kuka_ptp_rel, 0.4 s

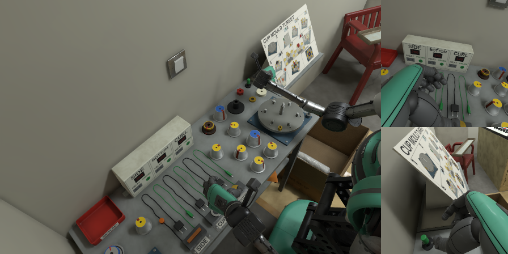R joints 35 6 -8 81 -46 -97 129, 588 -370 134, 62 -36 -70, -51 -86 -1, 18, tips 15 23 124, 15 70 125, 6 43 75, -10 40 66, -22 39 60. L joints -2 32 27 131 67 -81 38, 413 271 232, 13 -69 -71, -99 -17 -1, 66, tips 15 -7 125, 21 -88 126, 4 -88 125, -12 -88 122, -27 -90 109. Torso joints 323. Base. Camera 239 600 1000, 41 -47 -78, -82 -56 -10

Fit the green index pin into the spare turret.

R: PTP_REL {A1 7.32, A2 -0.95, A3 0.43, A4 -19.30, A5 -0.17, A6 8.58, A7 8.04}
R: GRIP(18.9)
L: PTP_REL {A1 -0.08, A2 -0.04, A3 0.14, A4 -0.02, A5 0.10, A6 -0.01, A7 -0.11}
L: GRIP(66.0)
